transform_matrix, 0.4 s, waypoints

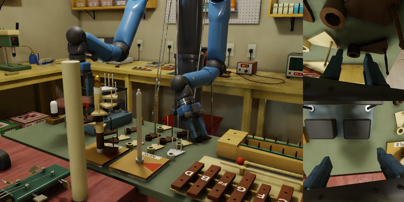R 610 -188 185, 0 0 -100, 0 100 0, 94. L 449 276 32, 28 52 -81, -88 48 1, 43. Camera 1472 629 461, -84 -47 -26, -49 87 0
right matrix: -1.000 0.000 0.000 0.610 0.000 1.000 0.000 -0.188 0.000 0.000 -1.000 0.185; gripper: 0.094
left matrix: -0.390 -0.878 0.278 0.449 -0.706 0.479 0.522 0.276 -0.591 0.008 -0.806 0.032; gripper: 0.043

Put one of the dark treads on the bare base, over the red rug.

left matrix: -0.380 -0.881 0.282 0.450 -0.712 0.473 0.518 0.279 -0.590 -0.004 -0.807 0.026
